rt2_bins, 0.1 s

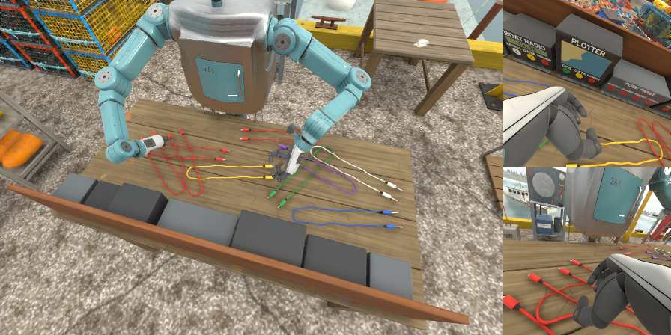R 411 -227 885, -30 -33 -89, -75 67 1, 14, tips 17 26 107, 17 67 107, 6 44 74. L 451 282 986, -1 -82 -57, -74 -38 56, 15, tips 17 -26 107, 18 -68 108, 6 -44 74. Base. Camera 864 347 1672, -49 -16 -86, -26 97 -3

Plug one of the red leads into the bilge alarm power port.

0 128 128 128 128 128 128 216 128 128 128 128 128 128 128 128 128 128 128 128 128 128 128 216 128 128 128 128 128 128 128 128 128 128 111 128
